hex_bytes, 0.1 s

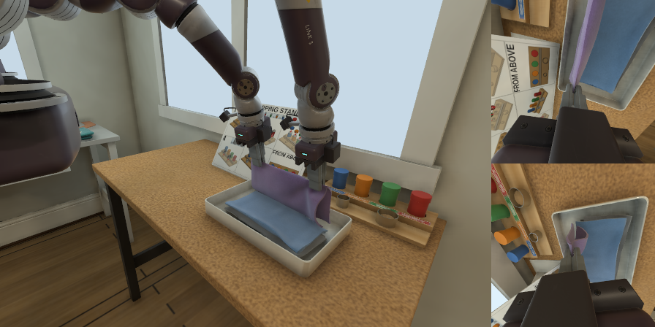R 172 248 507, 19 96 19, -68 27 -69, 5. L 42 246 644, 18 96 20, -67 27 -69, 5. Base. Camera 393, 1 37 93, 100 -2 0

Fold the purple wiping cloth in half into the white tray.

800800800800800800F358007FB7F98137FE800F32800800800
